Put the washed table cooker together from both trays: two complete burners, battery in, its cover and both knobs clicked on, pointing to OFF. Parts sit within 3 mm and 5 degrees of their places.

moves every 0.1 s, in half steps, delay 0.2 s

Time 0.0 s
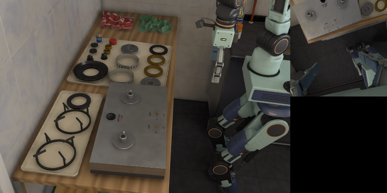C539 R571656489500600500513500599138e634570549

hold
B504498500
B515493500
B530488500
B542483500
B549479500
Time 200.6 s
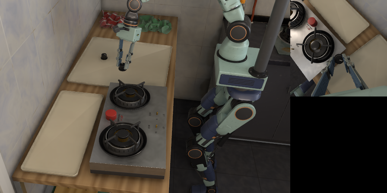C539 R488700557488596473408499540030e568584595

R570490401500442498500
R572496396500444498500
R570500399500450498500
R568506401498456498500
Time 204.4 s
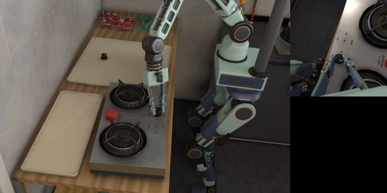C539 R525719504513596474412500453030e555594576

R500500500
hold
hold
hold
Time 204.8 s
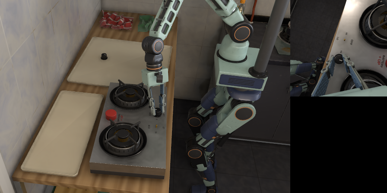C539 R525719504513596474412500453030e555594576

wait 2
R500506500
R500512500
R500516500
R500522500
R500528500
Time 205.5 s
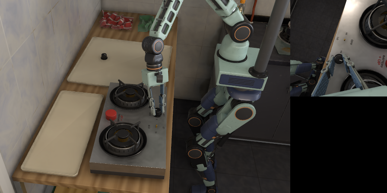C539 R525719504513596474412499453030e555594576

R500532500
R500532498
hold
hold
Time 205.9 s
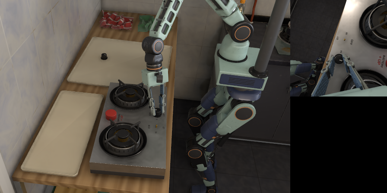C539 R525720505513596474412499453031e554595576

R500530498
hold
R500524498
R500518498
R500514498
R500508498
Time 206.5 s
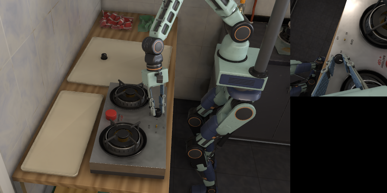C539 R525720505513596474412499452030e554595576

R500502498
R500498498
R500496498
hold
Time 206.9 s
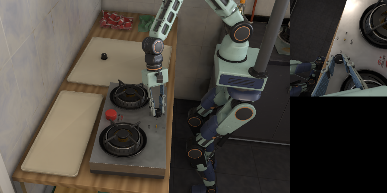C539 R525720504513596474412499452030e555594576

hold
R500500500500500500500
hold
hold
hold
R500500500500500500512
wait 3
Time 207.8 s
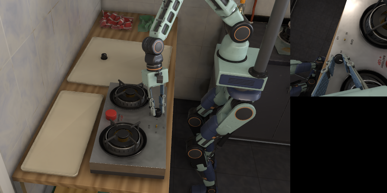C539 R525720504513596474412499452034e555594576

R500492500
R500474500
R500456502
R498444509500502500500
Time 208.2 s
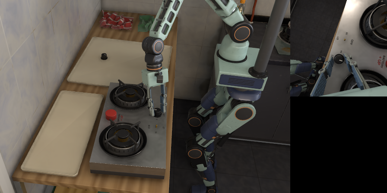C539 R525718504513596474412499452043e556593577

R490440520500506500500
R478446543502516500500
R466456566502526500500
R454468588502538500500
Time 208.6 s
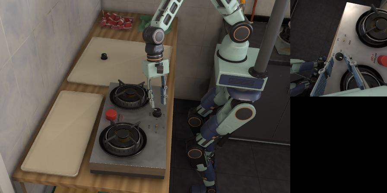C539 R523706508512596474410499456043e563587581

R445476602502546500500
R441486607504554501500
R440494609506560501500
R440498611506566499500
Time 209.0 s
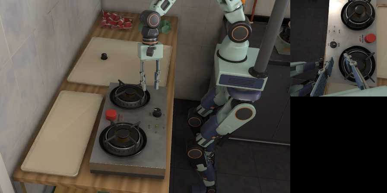C539 R513699528503596473401499485043e571581589

R442502609504568499500
R440506609506572499500
R440510611506574497503
R443512607506572497500
